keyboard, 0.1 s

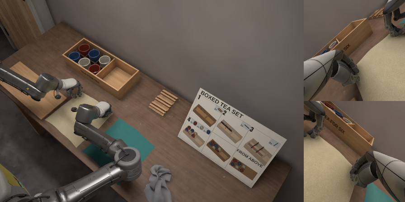R -283 1285 782, 1 100 3, 50 -3 87, 0, tips 19 49 130, 25 60 134, 6 60 132, -11 43 67. L -451 1284 919, 2 100 2, -76 3 -65, 6, tips 17 -40 135, 26 -63 136, 7 -63 135, -11 -44 72. Base. Camera 1300, -2 83 56, 100 2 0

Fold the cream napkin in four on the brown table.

R> s1 z5 thumb 0 3 0 index 0 -2 0 middle 0 -2 0 L> a1 s1 x6 thumb 0 -1 0 index 0 2 0 middle 0 2 0
